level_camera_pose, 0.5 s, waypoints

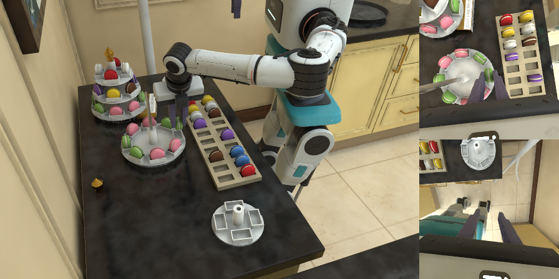R 98 458 1316, 0 100 0, -10 0 99, 50. L -99 617 823, -9 95 29, 95 0 30, 21. Base. Camera 707, 0 64 77, 100 1 0
R525614579500600500490500599050 L475654456491595529595500530021 B500500500

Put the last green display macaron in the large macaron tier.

R525615579 L475657455491595529596501528015
